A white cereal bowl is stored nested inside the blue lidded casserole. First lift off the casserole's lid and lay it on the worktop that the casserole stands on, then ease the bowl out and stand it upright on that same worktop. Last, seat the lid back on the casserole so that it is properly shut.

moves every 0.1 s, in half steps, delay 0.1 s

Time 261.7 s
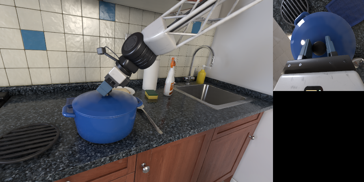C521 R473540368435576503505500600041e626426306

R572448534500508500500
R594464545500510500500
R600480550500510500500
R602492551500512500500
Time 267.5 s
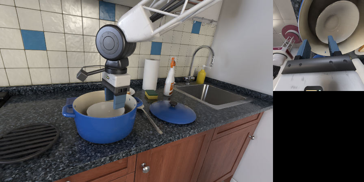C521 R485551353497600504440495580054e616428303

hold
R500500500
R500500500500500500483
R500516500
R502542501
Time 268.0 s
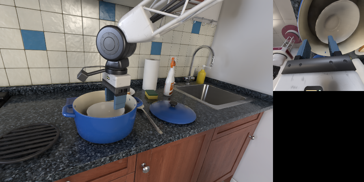C521 R485554353497600504440495580054e616428303

R502560501
R502562501
R500556500
R500548500
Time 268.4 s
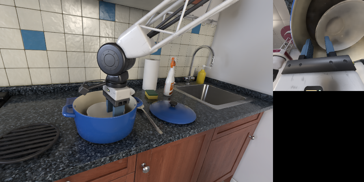C521 R486566353497600504440495580037e611431305

R500534500
R500520500
R500510500
hold
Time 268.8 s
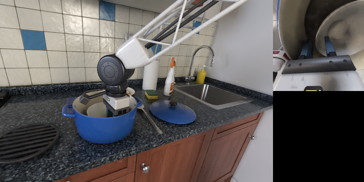C521 R486570353497600504440495580037e609433306

hold
R500498500500500500464
hold
R500500500
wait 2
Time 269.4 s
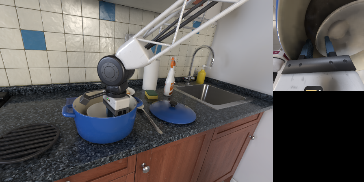C521 R486570353497600504440495580020e609433306

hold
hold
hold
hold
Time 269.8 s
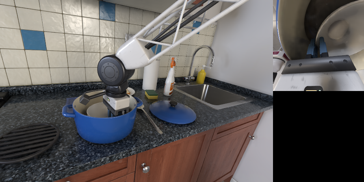C521 R486570353496600505440494580011e609433305

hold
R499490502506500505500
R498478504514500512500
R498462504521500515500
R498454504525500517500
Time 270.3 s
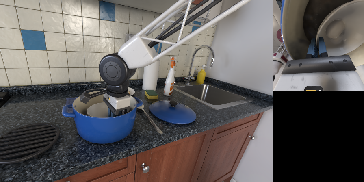C521 R485567354490599513441484579007e613430303

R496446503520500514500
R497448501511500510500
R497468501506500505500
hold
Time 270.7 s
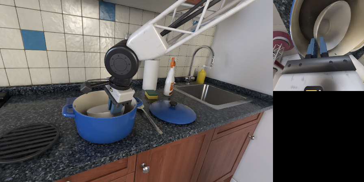C521 R485556355482595524443469576011e620427299

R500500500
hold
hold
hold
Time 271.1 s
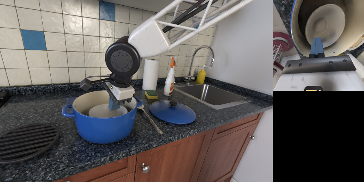C521 R485556355481595525443469576000e620427299

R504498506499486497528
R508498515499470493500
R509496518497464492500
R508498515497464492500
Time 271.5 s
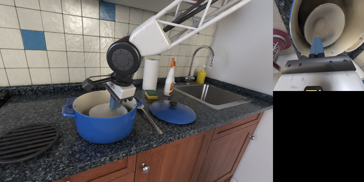C521 R486556357481596522432471568000e621426300

R509498513497464492500
R509498513497464492500
R507496513497464492500
R507498513497464492500
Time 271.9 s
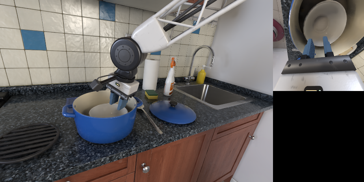C521 R488555359482597515415477548028e621426302

R507498513497464492500
R509498513498464490500
R507498513498464490500
R508500511497464492500
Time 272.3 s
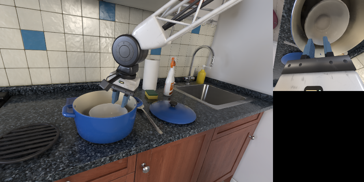C521 R489555362485598509404483524028e621427305

R507498513497464492500
R509498513497464492500
R509498513497464492500
R509496513497464492500
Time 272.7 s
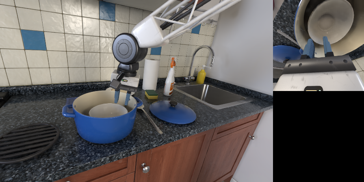C521 R491554365489599504401489498028e620428307

R509496513499464493500
R510498516499464493500
R512498517498466490500
R511498519497468492500
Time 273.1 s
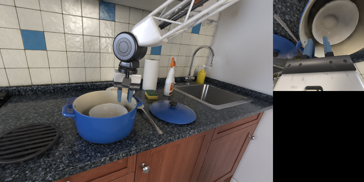C521 R493554368495600500405495468028e619428309

R507498513498480495500
R503500504499492497500
hold
hold
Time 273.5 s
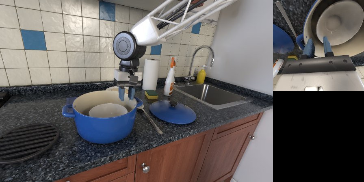C521 R494553370498600499409497460028e619429310

R499524502
R501548503
R502560501
R500552500
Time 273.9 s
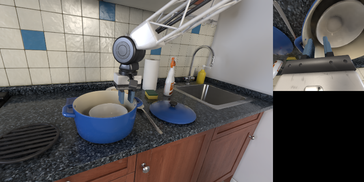C521 R494560370498600499409498460028e616431311

R500548500
R500540500
R500528500
R500516500
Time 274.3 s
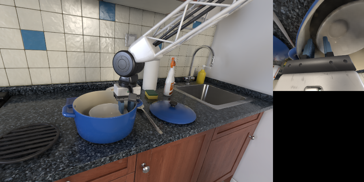C521 R494569370498600499408497460028e612433313

hold
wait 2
R500500500500500500472
hold
hold
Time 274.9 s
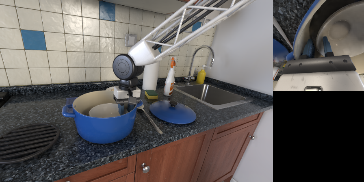C521 R494571370498600499408497460028e612433313

hold
hold
hold
R500502500
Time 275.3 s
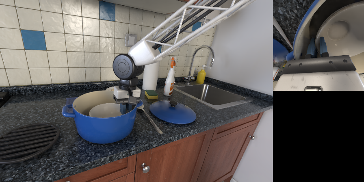C521 R494570370497600498409497460012e612433313

hold
hold
hold
R498492499498500508500
R496480498493500519500
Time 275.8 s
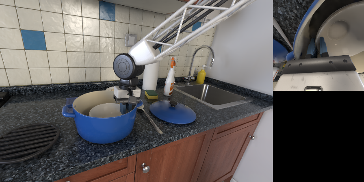C521 R494570370496600498409495460011e613433313

R496464498488500528500
R496454498487500529500
R496446500490500524500
R496446498492500516500
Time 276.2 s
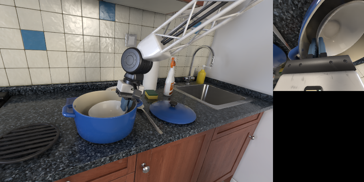C521 R493561370475596489412473461006e621429312

R498464499
hold
R500496500
hold
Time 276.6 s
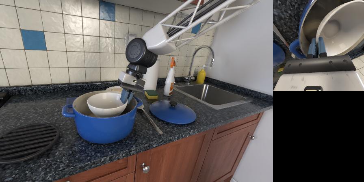C521 R493557370473595488413470462006e623428311

R500492500
R496466500
R486436502498502504500
R462422504500510504500
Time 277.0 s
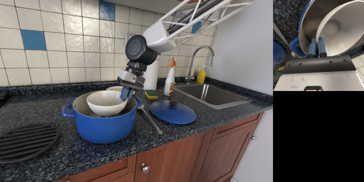C521 R491548370471595488412469463006e625427310

R437426504501516503500
R412448505499520502500
R398470507499522502500
R393490509499524502500
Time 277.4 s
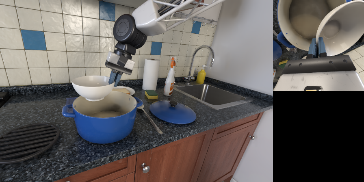C521 R472539371470595493408469477006e618429311

R389496507499526502500
R389500507501526503500
R389500507501526503500
R389500507500528504500
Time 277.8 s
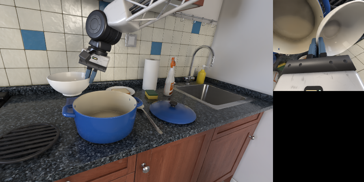C521 R448538373469595499405469496006e601438314

R390506510500528504500
R391512508501526503500
R394522507499526502500
R397534509499526502500
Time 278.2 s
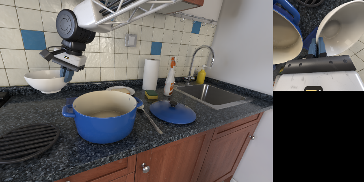C521 R426542374469595505406469515006e584451317

R402548507501524503500
R417568505501522503500
R435584505501520503500
R457590505501516503500
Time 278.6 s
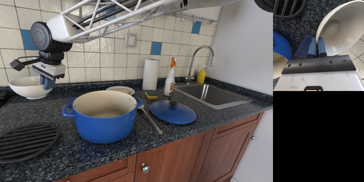C521 R409556375470595510410468529006e568466319

R477584502501508503500
R491566500
R498546499
R500530500
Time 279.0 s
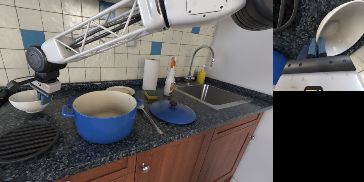C521 R408569376470595511411468531006e563472320

R502522501
R502514501
R500508500
hold
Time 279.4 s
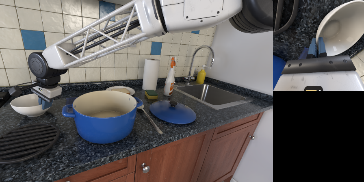C521 R408572376470595511411468531006e562473321

hold
R500506500500500500522
hold
hold
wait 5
